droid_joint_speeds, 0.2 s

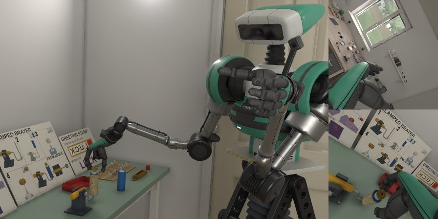R joints 2 19 33 95 2 -72 23, 396 -574 146, 2 1 -100, 61 -80 0, 46, tips 12 12 124, 24 73 126, 6 73 125, -10 40 66, -21 39 59. L joints 30 -11 28 136 -11 -63 84, 475 418 609, 98 -9 15, -11 -98 14, 96, tips 15 12 123, 21 -106 124, 4 -106 125, -13 -107 122, -28 -104 102. Torso joints 438. Base. Camera 945 1005 658, -47 -87 -15, -88 47 5

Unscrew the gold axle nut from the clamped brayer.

[0.04, -0.01, -0.01, -0.02, -0.07, -0.03, 0.07, 0.61, 0.003, 0.008, -0.001, 0.000, 0.000, 0.000, 0.000, 0.000, 0.000, 0.000, 0.000, 0.000, 0.000, 0.000, 0.000, 0.00, -0.01, -0.02, 0.01, -0.02, 0.00, 0.00, 0.00, 0.000, 0.000, 0.000, 0.000, 0.000, 0.000, 0.000, 0.000, 0.000, 0.000, 0.000, 0.000, 0.000, 0.000, 0.000, 0.000, 0.000, 0.000, 0.00]
